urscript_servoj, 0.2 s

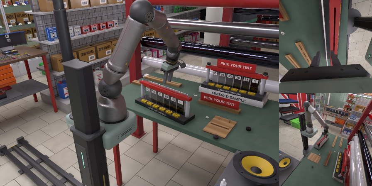R joints 72 23 63 122 -10 48 92, 424 -79 184, 3 22 -98, -99 12 0, 34. Torso joints 564. Base. Camera -654 -767 715, 69 58 -43, 63 -78 -4
servoj([1.2583, 0.3987, 1.0922, 2.1376, -0.1770, 0.8389, 1.6093])
rq_move(177)
set_torso([0.564])
set_base([0.000, 0.000, 0.0000])

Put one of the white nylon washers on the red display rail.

servoj([1.0675, 0.5285, 0.9648, 1.9758, -0.3176, 0.8838, 1.6969])
